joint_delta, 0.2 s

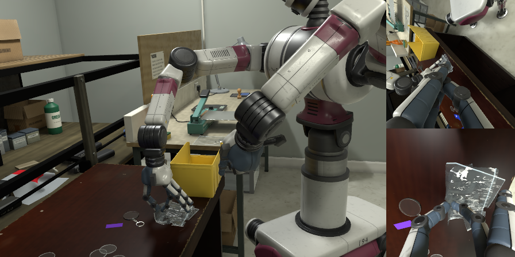R joints 102 13 47 69 113 54 82, 623 -122 750, -1 1 -100, -82 58 2, 0, tips 0 -10 146, 23 94 136, 0 8 148, -23 91 138. L joints 136 28 17 93 9 -54 -118, 541 169 951, -17 -65 -74, 20 72 -67, 0, tips 0 -26 136, 23 -9 156, 0 -33 155, -23 -9 156. Torso joints 181. Camera 989 828 1292, -45 -85 -28, -88 48 -6

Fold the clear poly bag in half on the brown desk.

R499498494505490488510500t500506498i500502498m500490496r500500500 Lt500495495i500499500m500515499r500500500
